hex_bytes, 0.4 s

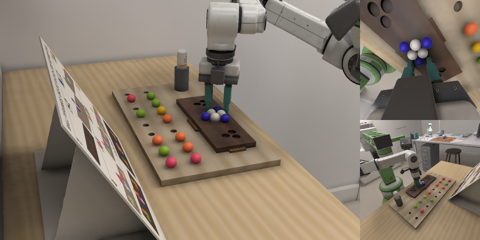R 101 488 1073, 0 100 0, -98 0 19, 35. Camera 532, 1 44 90, 100 -1 0

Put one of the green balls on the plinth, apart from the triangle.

7969256BD800800800A13
